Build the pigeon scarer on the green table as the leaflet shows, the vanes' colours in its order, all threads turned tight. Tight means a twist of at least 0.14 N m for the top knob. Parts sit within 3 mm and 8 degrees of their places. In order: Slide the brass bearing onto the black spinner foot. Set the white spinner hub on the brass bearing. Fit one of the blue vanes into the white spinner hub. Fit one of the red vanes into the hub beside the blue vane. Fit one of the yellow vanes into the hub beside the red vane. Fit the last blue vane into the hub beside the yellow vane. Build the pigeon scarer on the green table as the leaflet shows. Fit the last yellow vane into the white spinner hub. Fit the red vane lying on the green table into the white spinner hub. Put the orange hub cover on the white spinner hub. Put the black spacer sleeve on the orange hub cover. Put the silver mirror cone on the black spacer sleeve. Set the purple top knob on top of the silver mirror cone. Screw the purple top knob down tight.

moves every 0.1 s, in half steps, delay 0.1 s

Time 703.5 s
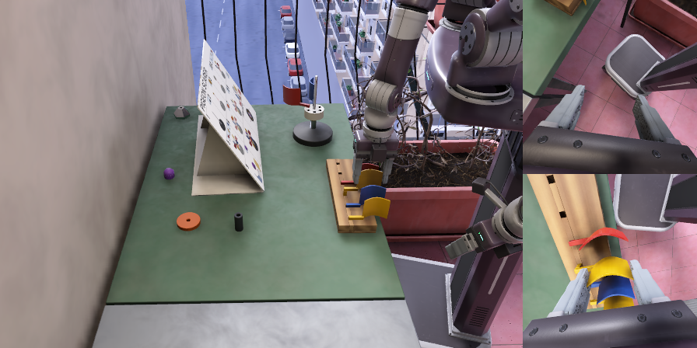C537 R568674475500600499600500499060e591555503 L610677419483587546594500535073e619557396

R442442530501562498500
R421450546499584498500
R414458558500596500500
R417466570502600501500
R421470577502600501500
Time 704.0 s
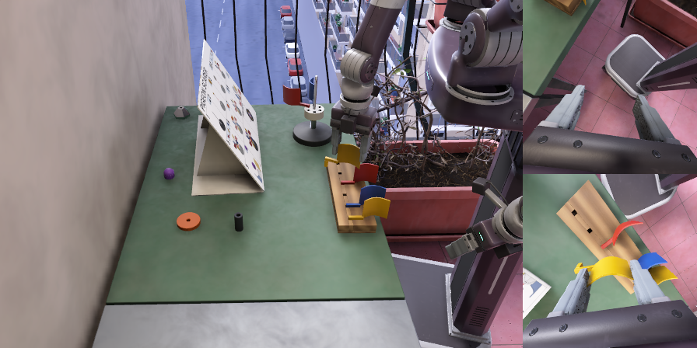C537 R551661485500600499579499439060e583548514 L610677419483587546594500535073e619557396

R428474586501600502500
R434476594500600500500
R441480603502600499500
R449484609502600499500
R454488616502600501500
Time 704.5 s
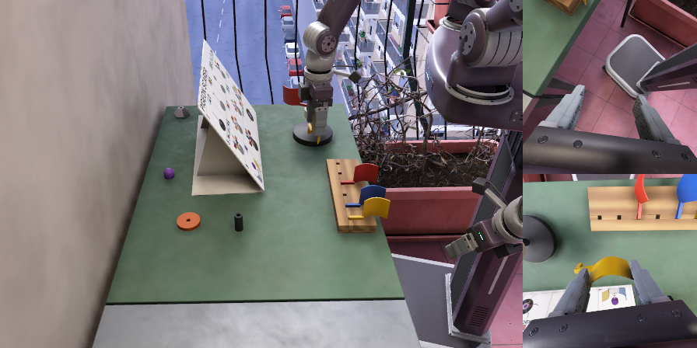C537 R533655509500600499500499400060e575546530 L610677419483587546594500535073e619557396

R462492622502600501500
R471498622502596501500
R477504616502592499500
R485508599502576499500
R493508572502556501500
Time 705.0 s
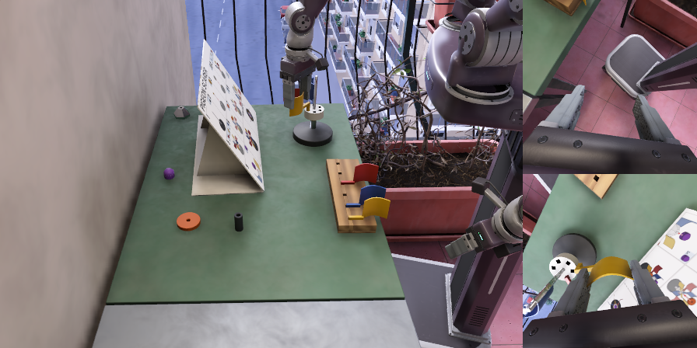C537 R524654539500600499424500435060e570546548 L610677419483587546594500535073e619557396

R497506542502534501500
R501502518
hold
hold
R501500502
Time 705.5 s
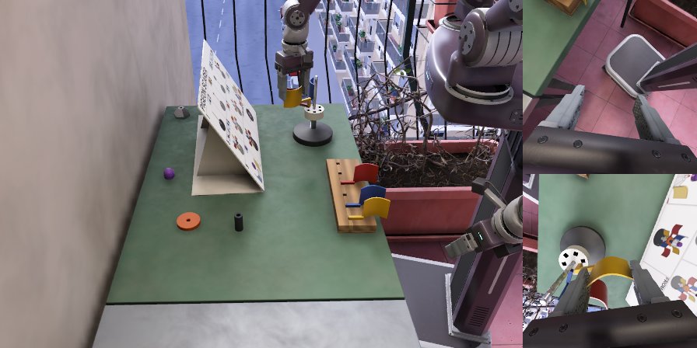C537 R524655546500600500412500452060e570546550 L610677419483587546594500535073e619557396

R501504502498502501500
R498510501496504499500
R498514501496504499500
R500514500
R502514501498500501500
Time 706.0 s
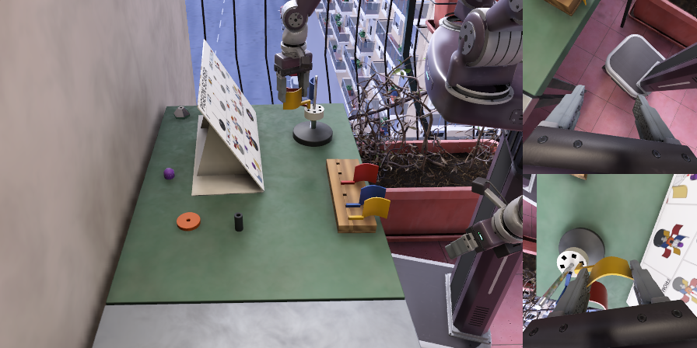C537 R523658546500600498411499454060e569548551 L610677419483587546594500535073e619557396

R502516501
R502518501
R502520501
R502518501
hold
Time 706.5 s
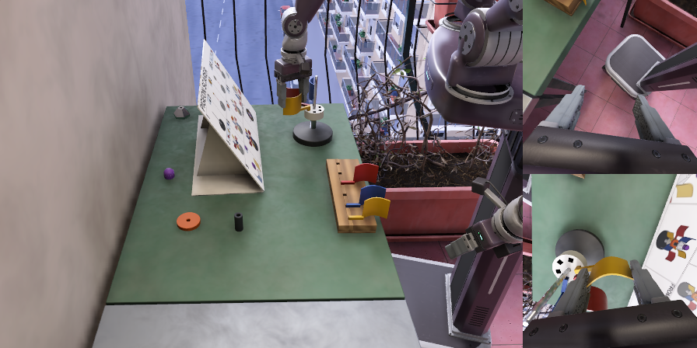C537 R523663546500600498411499454060e567552551 L610677419483587546594500535073e619557396

hold
hold
hold
R501498502500500500515
hold
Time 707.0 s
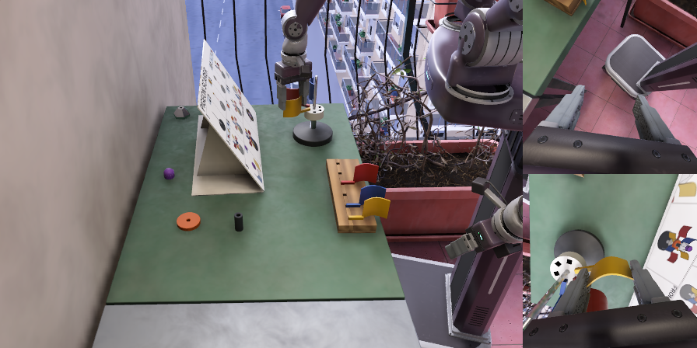C537 R523663546500600498411499454061e567552551 L610677419483587546594500535073e619557396

hold
hold
hold
R502480501
R502456499
R506438492500490500500
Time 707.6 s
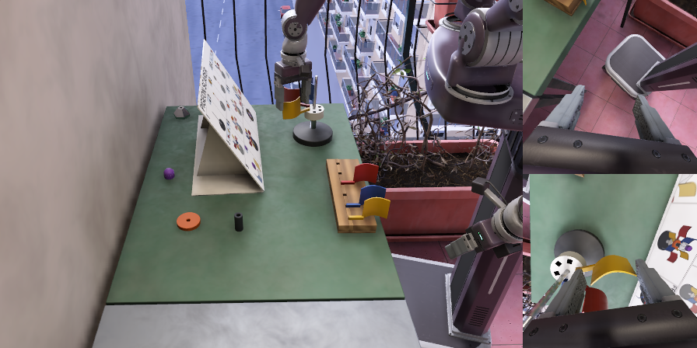C537 R523661546500600498411499454075e568549551 L610677419483587546594500535073e619557396

R515436479499478498500
R531448452500454500500
R548464423500428500500
R557484404500410500500
R561498397499402498500
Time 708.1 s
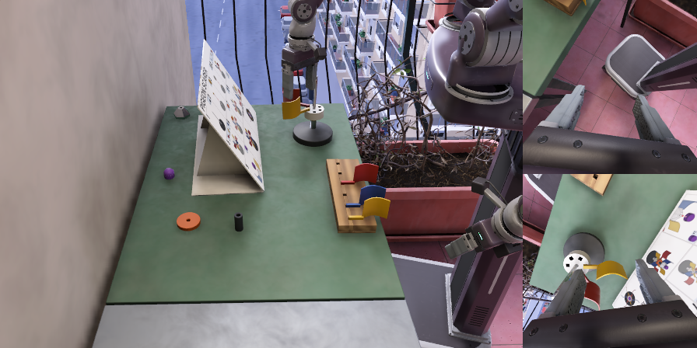C537 R530648534500600499436499423075e576538542 L610677419483587546594500535073e619557396

R563512396499398498500
R563520396498398501500
R563528396498398501500
R563532396498398501500
R563536394498398499500
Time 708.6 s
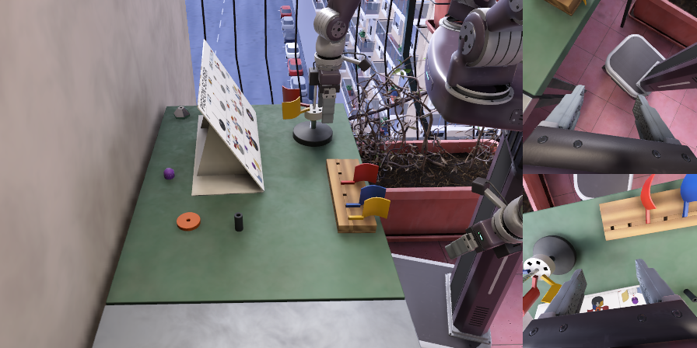C537 R546652507501600500521500402075e583540525 L610677419483587546594500535073e619557396

R563540394498400499500
R563542394498400501500
R563544394498400501500
R560544399498402499500
R556542406496410499500
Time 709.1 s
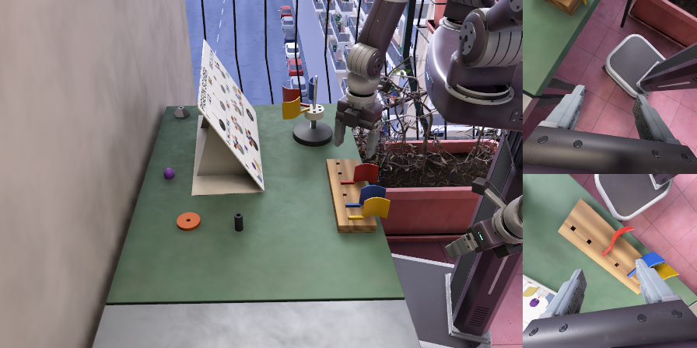C537 R562663479500600501589500455075e591550506 L610677419483587546594500535073e619557396

R544534426496428499500
R532526448498448499500
R517514473498472499500
R508506490498490501500
hold
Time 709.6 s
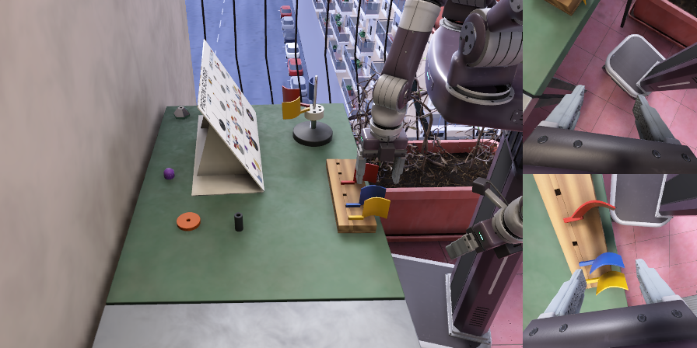C537 R571670465501600500600499502075e595556498 L610677419483587546594500535073e619557397

hold
hold
hold
R499498502
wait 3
R491522498
